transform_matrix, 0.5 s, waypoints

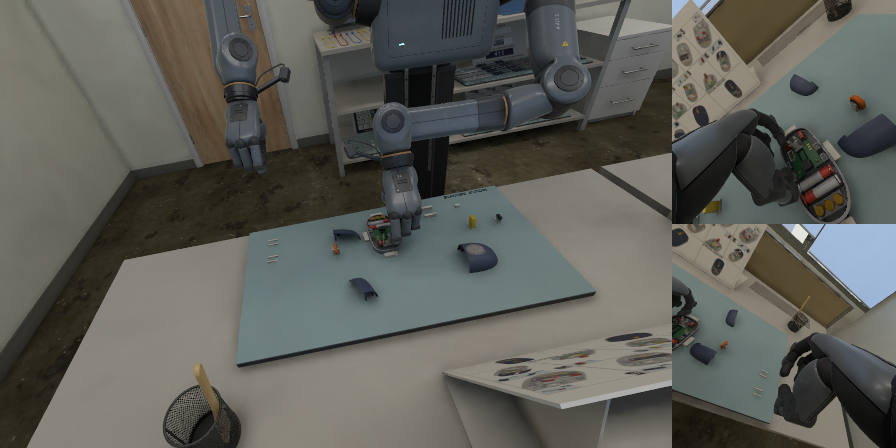R 400 -399 936, 0 0 -100, 100 0 0, 2, tips 17 33 108, 25 59 109, 6 44 75, -13 40 67. L 458 -132 787, -11 -3 -99, -98 -16 11, 19, tips 17 -22 107, 26 -71 113, 6 -44 75, -13 -40 67. Base. Camera 992 -180 1259, -77 -11 -63, -3 99 -14
right matrix: 0.003 1.000 -0.002 0.400 1.000 -0.003 0.004 -0.399 0.004 -0.002 -1.000 0.936; gripper: 0.002; thumb: 0.017 0.033 0.108; index: 0.025 0.059 0.109; middle: 0.006 0.044 0.075; ring: -0.013 0.040 0.067
left matrix: 0.166 -0.980 -0.108 0.458 -0.986 -0.163 -0.031 -0.132 0.012 0.112 -0.994 0.787; gripper: 0.019; thumb: 0.017 -0.022 0.107; index: 0.026 -0.071 0.113; middle: 0.006 -0.044 0.075; ring: -0.013 -0.040 0.067
base: 0.000 0.000 0.000

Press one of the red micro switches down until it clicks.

right matrix: 0.003 1.000 -0.003 0.401 1.000 -0.003 0.004 -0.399 0.004 -0.003 -1.000 0.936; gripper: 0.003; index: 0.025 0.060 0.109; middle: 0.006 0.044 0.074; ring: -0.013 0.040 0.066
left matrix: 0.166 -0.979 -0.119 0.459 -0.986 -0.165 -0.025 -0.132 0.005 0.121 -0.993 0.790; thumb: 0.018 -0.023 0.108; index: 0.026 -0.071 0.109; middle: 0.006 -0.044 0.074
